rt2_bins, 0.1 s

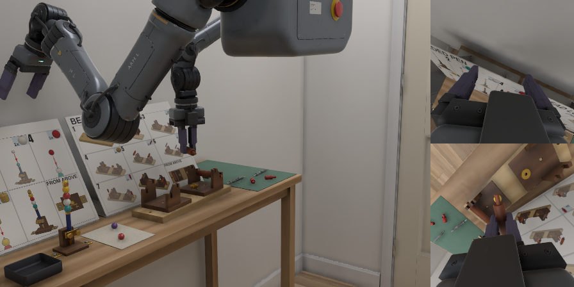R 394 -107 150, 0 0 -100, 44 90 0, 18. L 614 291 344, 48 21 -85, 26 -96 -9, 94. Base. Camera -584 1007 464, 61 -77 -20, -79 -61 -2

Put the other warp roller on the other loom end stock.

0 125 145 127 128 128 142 254 128 128 128 128 128 128 0 128 128 128
